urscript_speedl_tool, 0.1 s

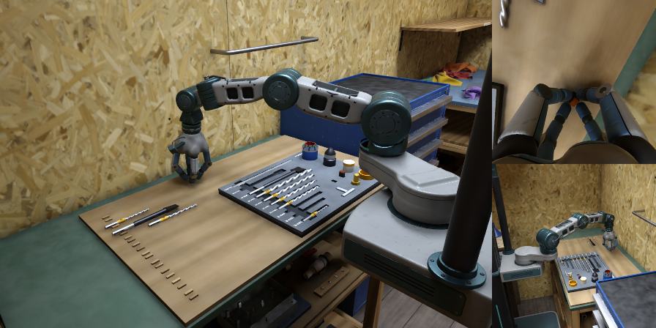R -196 526 1072, -10 99 7, -31 -10 95, 17, tips 0 -18 157, 19 0 157, 0 18 157, -21 0 157. Base. Camera 567, -1 42 91, 100 3 0

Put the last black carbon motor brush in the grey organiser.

speedl(in_tool([0.000, 0.000, 0.000, 0.00, 0.00, 0.00]), a=5)
rq_move(210)
set_thumb([0.000, 0.000, 0.000])
set_index([0.000, 0.000, 0.000])
set_middle([0.000, 0.000, 0.000])
set_ring([0.000, 0.000, 0.000])
set_base([0.000, 0.000, 0.00])
